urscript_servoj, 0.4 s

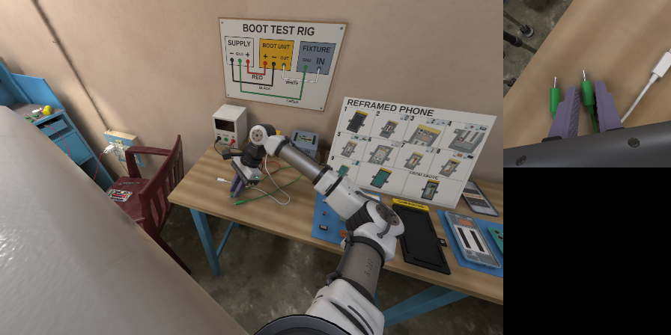R joints 10 76 -79 98 104 -93 -67, 556 364 21, -43 18 -88, 40 92 0, 20. Torso joints 607. Base. Camera 236 50 544, 59 44 -68, 60 -80 0
servoj([0.1734, 1.3227, -1.3757, 1.7176, 1.8105, -1.6197, -1.1726])
rq_move(210)
set_torso([0.607])
set_base([0.000, 0.000, 0.0000])

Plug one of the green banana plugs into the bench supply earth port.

servoj([0.1743, 1.3112, -1.3807, 1.7169, 1.7951, -1.6193, -1.1756])
